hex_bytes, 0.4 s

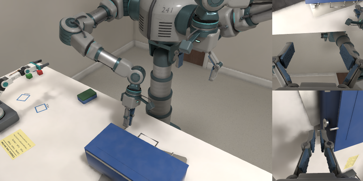R -39 687 650, -18 94 -30, -54 -35 -77, 11. L 171 348 530, 0 100 0, -76 0 65, 96. Camera 795, 0 62 79, 100 0 0

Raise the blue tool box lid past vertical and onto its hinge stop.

B0A84656179F8948339AA803802800800800801000
